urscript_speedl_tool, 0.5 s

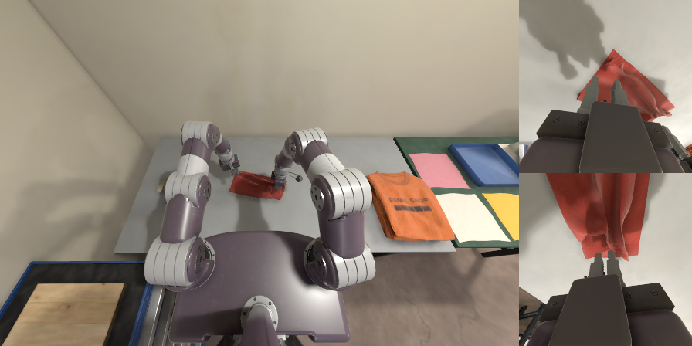R 104 822 439, 0 100 0, 19 0 98, 11. L -142 821 527, 12 99 4, 96 -12 26, 27. Base. Head 0 57. Camera 1686, 0 84 54, 100 0 0

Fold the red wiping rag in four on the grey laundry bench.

speedl(in_tool([0.010, -0.032, 0.010, 0.00, 0.00, 0.02]), a=5) # right
rq_move(255) # right
speedl(in_tool([-0.020, -0.016, 0.012, 0.01, -0.08, 0.63]), a=5) # left
rq_move(182) # left
set_base([0.000, 0.000, 0.000])
set_head([0.00, 0.00])
